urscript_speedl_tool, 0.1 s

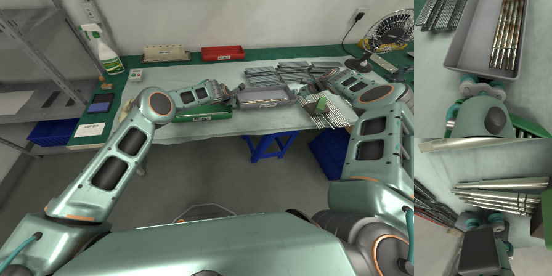R 478 539 629, -41 84 37, 13 45 -88, 40. L 157 540 587, 54 70 47, 15 47 -87, 40. Camera 554, 0 84 55, 100 0 0

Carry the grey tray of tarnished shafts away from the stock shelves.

speedl(in_tool([-0.001, -0.001, 0.001, 0.00, 0.00, 0.00]), a=5) # right
rq_move(0) # right
speedl(in_tool([-0.003, 0.003, 0.001, 0.00, 0.00, 0.00]), a=5) # left
rq_move(0) # left
